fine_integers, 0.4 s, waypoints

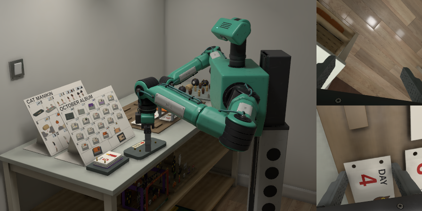R 352 -457 30, 1 0 -100, 85 -53 1, 73. L 457 406 252, 0 0 -100, 0 100 0, 110. Base. Camera 453 1839 876, -2 -95 -32, -100 2 0
35151,-45667,3045,27387,15273,106,7334,45737,40571,25194,2,-31396,13,11000,0,0,0

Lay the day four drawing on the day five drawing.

35325,-45214,5721,27395,15383,180,7019,45742,40661,25159,6,-31407,27,11000,46,78,-1
